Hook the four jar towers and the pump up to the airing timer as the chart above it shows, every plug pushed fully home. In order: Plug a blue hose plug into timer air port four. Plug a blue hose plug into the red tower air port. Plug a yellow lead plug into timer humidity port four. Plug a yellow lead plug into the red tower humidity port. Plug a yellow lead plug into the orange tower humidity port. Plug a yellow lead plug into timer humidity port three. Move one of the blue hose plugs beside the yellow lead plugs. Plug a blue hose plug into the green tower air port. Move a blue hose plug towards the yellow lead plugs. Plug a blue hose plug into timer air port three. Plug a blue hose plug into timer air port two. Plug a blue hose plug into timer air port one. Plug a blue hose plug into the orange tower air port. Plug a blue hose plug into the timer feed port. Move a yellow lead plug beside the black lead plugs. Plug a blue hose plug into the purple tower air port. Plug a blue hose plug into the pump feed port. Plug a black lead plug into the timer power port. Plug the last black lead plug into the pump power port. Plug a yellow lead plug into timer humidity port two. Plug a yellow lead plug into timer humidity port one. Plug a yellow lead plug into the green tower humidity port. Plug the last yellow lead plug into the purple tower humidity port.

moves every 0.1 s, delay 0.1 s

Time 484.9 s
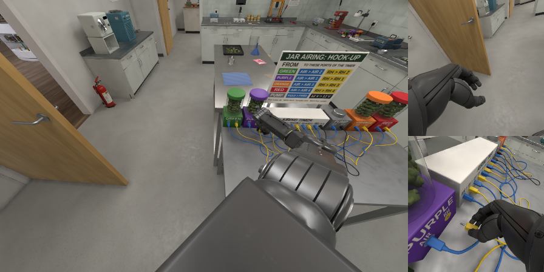C549 R591654405482591538598521496009t513529604i520549606m505551604r492536547l482535543e589590317 L380630221526593527573500431021t512478605i520444606m505444605r492466556l482467550e409536147 E458548

hold
hold
R500500504499504500500
R500500510498507500500
R500500515498507500500
R500500517499505500500
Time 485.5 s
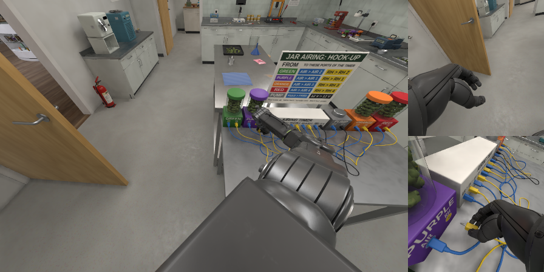C549 R591654406483591538597521493009t513529604i520550606m505551604r492536547l482535543e587590319 L380630221526593527573500431021t512478605i520444606m505444605r492466556l482467550e409536147 E458548

R500499513
R500499508t503523491i498486495
Rt503520492i498488495m500491496
hold
hold
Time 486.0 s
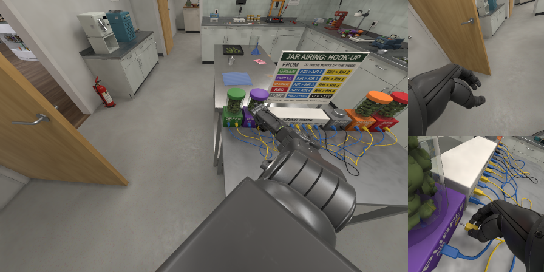C549 R591654411485591538597521489009t512529604i521549606m505551604r492536547l482535543e582591323 L380630221526593527573500431021t512478605i520444606m505444605r492466556l482467550e409536147 E458548

hold
R500499502500501500500
R501499504500502500500
R501499508
R501499509
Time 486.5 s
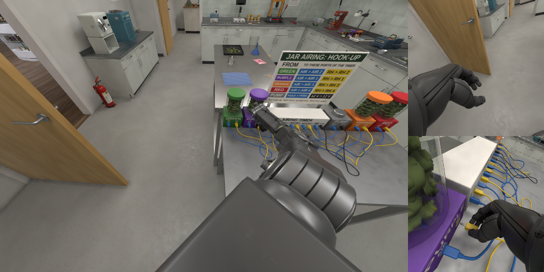C549 R591654411485591538597521488009t512529604i520549605m506551604r492536547l482535543e580591324 L380630221526593527573500431021t512478605i520444606m505444605r492466556l482467550e409536147 E458548

R500499508
Rt505522492
R500500505501500500500t507524490i497487495m499489495
Rt507527488i497486494m499487494
Rt508528487i497485494
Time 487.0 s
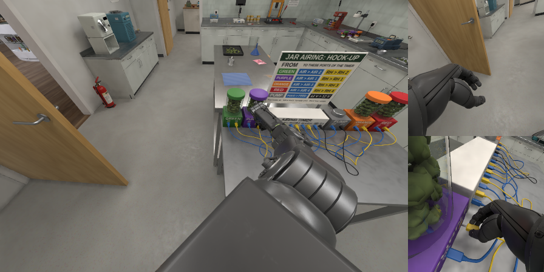C549 R591654414486592538597521487008t510529604i520549605m506551604r492536547l482535543e577591328 L380630221526593528573500431021t512478605i520444606m505444605r492466556l482467550e409536148 E458548

hold
R500500502t509528487
R499501495
R499501487501499500500
R499501479501497500500
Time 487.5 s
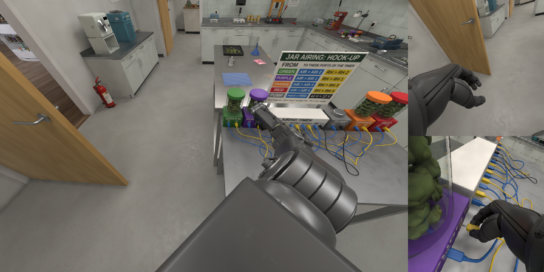C549 R591653414486591538597521487008t510529604i518549605m506551604r492536547l482535543e578591327 L380630221526593528573500431021t512478605i520444606m505444605r492466556l482467550e409536148 E458548

R500500473501495500500t506525489i499485494m499489495
R500498471501493500500t505527487i499484493m499489494
R500498472501493500500t505528486i498483493m499488494
R500498483i497484493
R500500495
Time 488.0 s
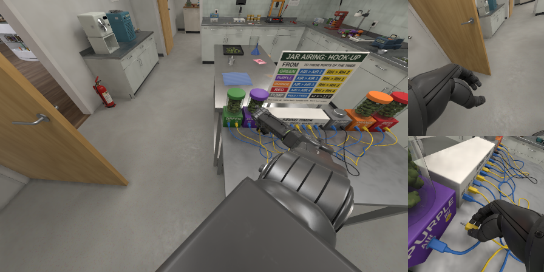C549 R591654404484591539598521493008t513529604i520549606m506550604r492536547l482535543e589590317 L380630221526593527573500431021t512478605i520444606m505444605r492466556l482467550e409536147 E458548

R500500504t504525489i499485494m498490495
R501500507t502520492i500487495m498492496
hold
R501499503m500493496
hold
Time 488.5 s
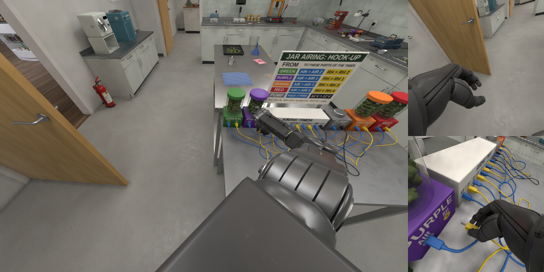C549 R591654404483591538598521495009t513529604i520550606m505550604r492536547l482535543e589590316 L380630221526593527573500431021t512478605i520444606m505444605r492466556l482467550e409536147 E458548

R500499500
hold
hold
hold
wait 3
R500500505499504500500
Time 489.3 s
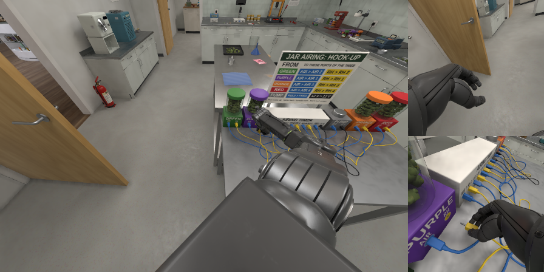C549 R591654404483591538598521495009t513529604i520550606m505550604r492536547l482535543e589590317 L380630221526593527573500431021t512478605i520444606m505444605r492466556l482467550e409536147 E458548

R500500511498507500500
R500499516498507500500
R500499517
R500499513
R500499508
